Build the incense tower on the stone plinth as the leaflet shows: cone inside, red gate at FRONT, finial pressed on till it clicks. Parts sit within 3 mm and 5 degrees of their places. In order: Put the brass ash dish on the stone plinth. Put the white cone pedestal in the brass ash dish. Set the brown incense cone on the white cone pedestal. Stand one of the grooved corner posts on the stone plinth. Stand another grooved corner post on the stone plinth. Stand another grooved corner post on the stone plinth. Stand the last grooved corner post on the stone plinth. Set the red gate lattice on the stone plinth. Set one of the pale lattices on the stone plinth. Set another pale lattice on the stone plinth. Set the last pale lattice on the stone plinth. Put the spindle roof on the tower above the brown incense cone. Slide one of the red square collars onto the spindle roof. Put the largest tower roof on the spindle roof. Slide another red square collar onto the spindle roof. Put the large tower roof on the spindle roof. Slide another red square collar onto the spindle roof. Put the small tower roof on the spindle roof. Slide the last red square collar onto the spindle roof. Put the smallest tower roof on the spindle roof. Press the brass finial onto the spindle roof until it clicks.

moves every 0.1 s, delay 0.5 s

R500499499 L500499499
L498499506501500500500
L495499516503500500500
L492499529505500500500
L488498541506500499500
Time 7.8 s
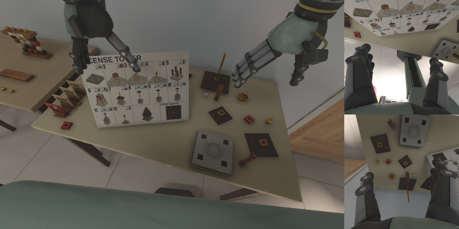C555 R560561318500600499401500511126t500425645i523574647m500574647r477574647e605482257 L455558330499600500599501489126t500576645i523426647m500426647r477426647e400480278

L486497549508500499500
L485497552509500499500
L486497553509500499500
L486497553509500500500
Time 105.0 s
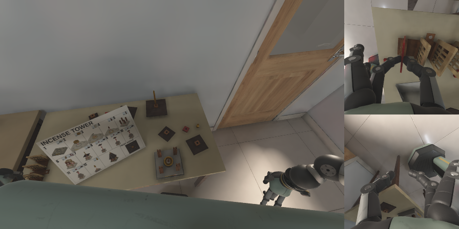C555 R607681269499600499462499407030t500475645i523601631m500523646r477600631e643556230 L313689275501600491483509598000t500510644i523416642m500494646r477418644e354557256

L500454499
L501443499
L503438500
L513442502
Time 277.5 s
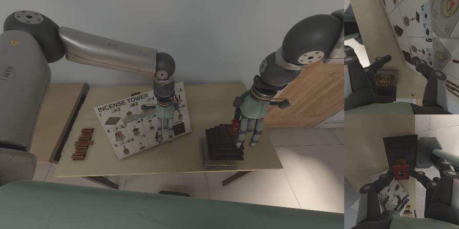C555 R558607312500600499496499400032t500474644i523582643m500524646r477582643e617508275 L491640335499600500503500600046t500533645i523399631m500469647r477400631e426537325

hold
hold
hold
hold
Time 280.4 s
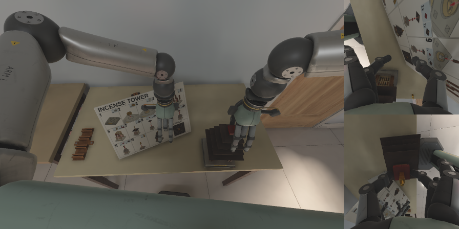C555 R558618312501600499496499400039t500471645i523582643m500528647r477583642e615512280 L491640335499600500503500600046t500533645i523399631m500469647r477400631e426537325

Rr500504497
Ri500501499
hold
R500497499 L498497499500499499500
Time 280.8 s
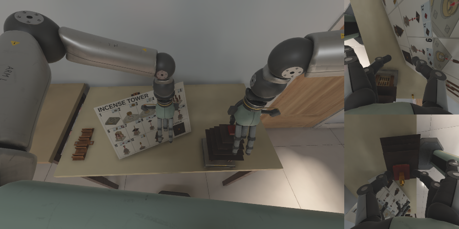C555 R558618312501600499496499400046t500468645i523597634m500531647r477596634e615512280 L491640335499600500503500600046t500533645i523399631m500469647r477400631e426537325

R499488499 L494488501501494498500
R501480500500501500500 L489476504501488497500
R515484505500506500500 L482462506501481495500
R532494510500513500500 L477452510502476493500e462471483
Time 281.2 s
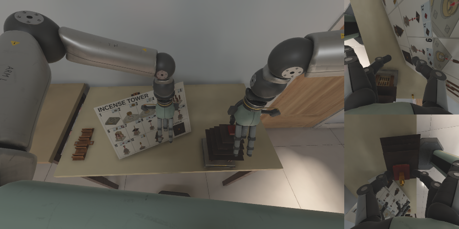C555 R558618312501600499496499400046t500467645i523602630m500531647r477603629e615512280 L491640335499600500503500600046t500533645i523399631m500469647r477400631e426537325

R546506515500518500500 L474449515502473492500e460468478
R555515518501521500500e519516484 L474450520502472492500e462477477
R558520520501522500500 L473457528503473493500
R557520520501523499500 L471465536504474494500
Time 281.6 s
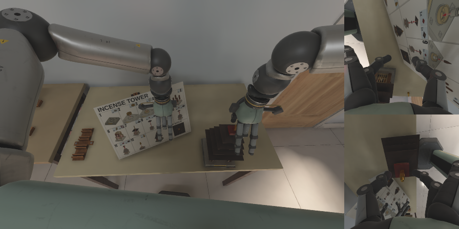C555 R559613312500600499496499400046t500467645i523602629m500531647r477603629e616510277 L489635336502600501493499600046t500533645i523399631m500469647r477400631e421535323

R557520520500523499500e513526494 L469474544504475495500
R556519520500522499500 L469483547505476495500
R558520519500523499500 L469493549507473496500
R556520519501522499500e504520503 L470504548508471496500
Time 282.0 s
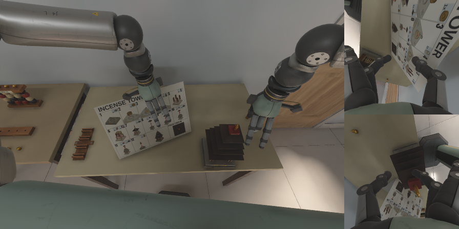C555 R577615318500600499471499404046t500467645i523602629m500531647r477603629e625515270 L479614343512599507455499589046t500533645i523399631m500469647r477400631e403523315

R552526518501520500500e502523507 L470516547509469497500
R547535516501518500500e499528512 L471526544509468497500
R533544512501513499500e497532514 L474533541509470498500
R520550507501509499500e495532515 L476538539509471498500
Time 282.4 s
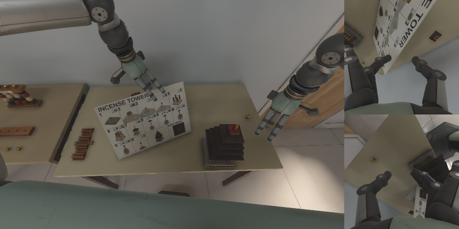C555 R603624327500600498440498420046t500467645i523602629m500531647r477603629e631525265 L466602362516597519425499566046t500533645i523399631m500469647r477400631e393522309

R507541503e494526512 L479543534509475499500
R501529500e495516509 L481548530508479500500
R498513499e497509505 L485552526506483500500
Re498503503 L488554523505486500500
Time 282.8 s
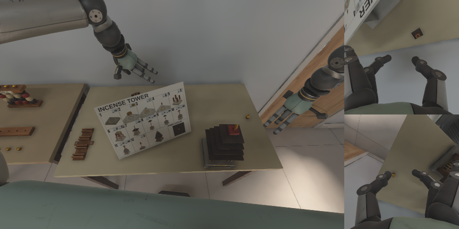C555 R626636335499600498419498442046t500467645i523602629m500531647r477603629e632535268 L453608383508593536403499525046t500533645i523399631m500469647r477400631e392528310

R499499499 L490556520504489501500
L491557519504489501500
L494554516504491501500
L496552511503493501500
